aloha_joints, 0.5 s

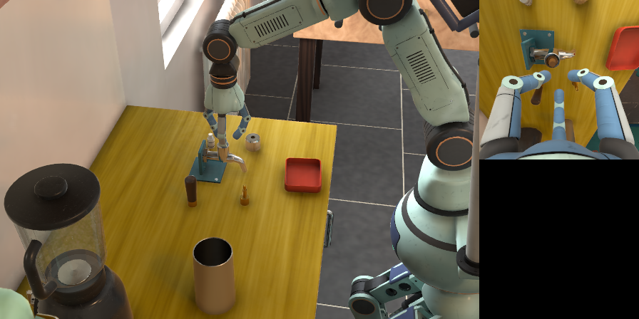R joints -4 15 93 0 63 -150, 478 35 1033, -1 0 -100, -90 43 1, 32, tips 0 -24 146, 21 12 147, -21 12 146. Torso joints 243. Base. Camera 170 1170 1906, 18 -76 -63, -97 -22 -1
[-0.073, 0.266, 1.625, -0.008, 1.097, -2.621, 0.23, 0.000, -0.024, 0.146, 0.021, 0.012, 0.147, -0.021, 0.012, 0.146, 0.243, 0.000, 0.000, 0.000]

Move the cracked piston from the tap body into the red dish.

[-0.031, 0.304, 1.564, -0.010, 1.124, -2.620, 0.23, 0.000, -0.024, 0.146, 0.022, 0.012, 0.146, -0.020, 0.012, 0.146, 0.243, 0.000, 0.000, 0.000]
